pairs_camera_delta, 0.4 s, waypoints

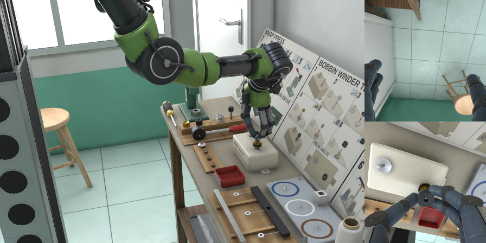R 213 32 1286, 9 91 40, 58 28 -77, 15, tips 0 -18 145, 12 14 146, -12 15 146. L -181 -329 1850, 6 91 42, -98 14 -16, 126, tips 0 75 145, 12 -74 147, -12 -74 147. Base. Camera 689, -6 -91 -42

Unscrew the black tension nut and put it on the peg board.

R: position x=-1 y=+0 z=-2 rotation rx=-4.4 ry=-57.1 rz=-25.8 grip=-15 thumb thumb_x=+0 thumb_y=+14 thumb_z=-6 index index_x=+0 index_y=-7 index_z=-3 middle middle_x=+0 middle_y=-10 middle_z=-4 | L: position x=+1 y=+0 z=-1 rotation rx=+0.1 ry=+0.0 rz=+0.0 | base forward=+0 left=+0 turn_left=+0.0
